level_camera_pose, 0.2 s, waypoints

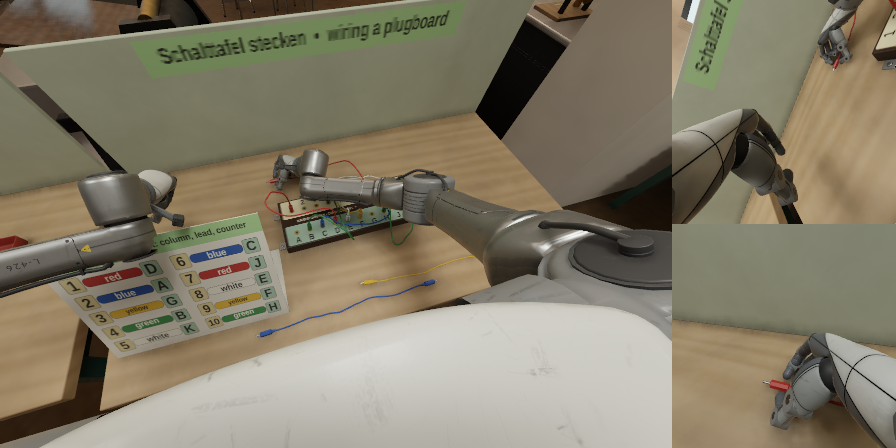R -215 695 592, -56 82 -15, -26 0 97, 12, tips 16 31 122, 18 71 123, 7 47 80, -11 43 71. L -424 516 355, -44 90 2, -3 0 -100, 12, tips 16 -30 122, 18 -71 124, 7 -47 80, -11 -43 71. Base. Head -17 59. Camera 1499, 0 86 51, 100 0 0
R446674398444582485474500597012t500500500i500500500m500500500r500500500 L394629339456590502497500400012t500500500i500500500m500500500r500500500 B500500500 E500500

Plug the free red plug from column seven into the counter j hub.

R446674398445582486475500597013t500501501m499500500 L394629339455589502497500400012 B500501500 E501500
